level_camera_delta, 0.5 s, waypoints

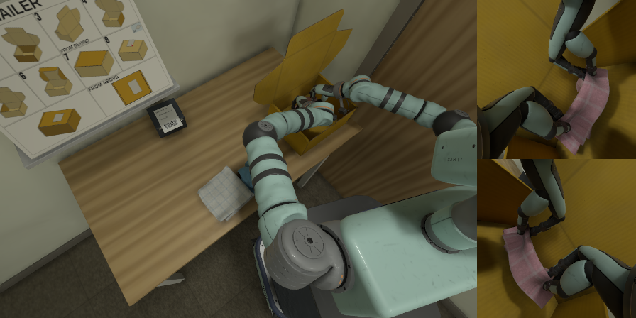R 337 821 658, -13 98 18, -83 -20 52, 2, tips 14 26 105, 22 39 105, 4 41 105. L 258 821 601, -12 98 17, 25 20 -95, 4, tips 14 -25 105, 17 -41 105, 4 -42 105. Base. Camera 897, 3 91 42, 100 -3 0

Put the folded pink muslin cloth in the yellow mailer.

R506508492497500498498t501520493i495491496m500494497 L506508492498500499496t500482494i499513494m500504497 B500501500
